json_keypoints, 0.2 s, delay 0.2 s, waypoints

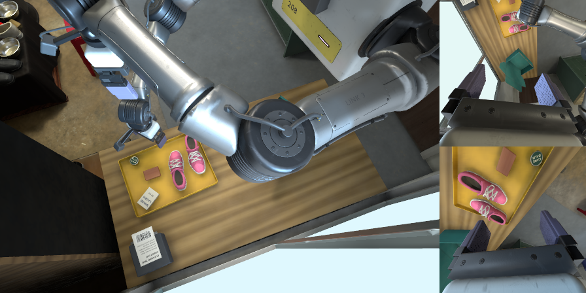R 560 -124 218, 1 2 -100, 48 -88 -2, 94. L 516 -41 663, -7 5 -100, -58 -82 0, 94. Base. Camera 531 327 1111, -17 -30 -94, -85 52 -2
{"right": {"points": [558.8, -127.0, 337.8, 532.3, -74.2, 218.8, 587.4, -173.9, 216.8]}, "left": {"points": [524.8, -47.3, 783.0, 483.0, -87.6, 663.5, 549.0, 5.3, 663.4]}, "base": [0.0, 0.0, 0.000]}

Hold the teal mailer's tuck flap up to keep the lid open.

{"right": {"points": [558.2, -127.0, 337.6, 531.8, -74.2, 218.6, 586.9, -173.9, 216.6]}, "left": {"points": [525.5, -46.0, 782.8, 483.0, -87.9, 664.1, 549.0, 5.0, 662.4]}, "base": [-14.6, -71.4, 0.223]}
